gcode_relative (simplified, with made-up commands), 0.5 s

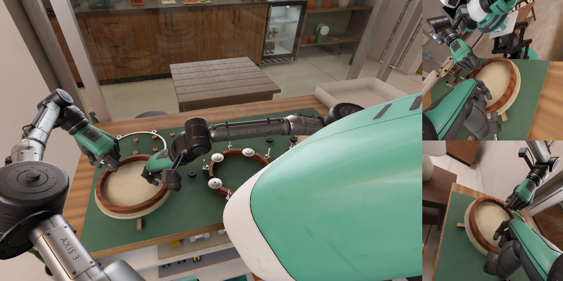R 492 213 80, 0 0 -100, 54 84 0, 15, tips 17 26 107, 17 69 108, 6 43 74, -10 40 66, -21 39 60. L 597 375 81, -1 0 -100, 55 83 0, 15, tips 17 -26 106, 17 -68 107, 6 -44 74, -10 -40 66, -22 -39 60. Base. Camera 81 169 569, 75 -16 -64, -22 -97 -1

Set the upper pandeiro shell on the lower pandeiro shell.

T1 G91 G1 X-0.4 Y0.4 Z-13.3 A0.2 B-0.2 C0.0 S7.6
T1 M100 (thumb) 1.0 5.1 0.0
T1 M100 (index) 0.6 -6.6 0.0
T2 G91 G1 X-0.1 Y-0.4 Z-14.0 A0.3 B-0.3 C-0.1 S8.8
T2 M100 (thumb) 1.0 -5.1 0.0
T2 M100 (index) 1.8 3.9 0.0
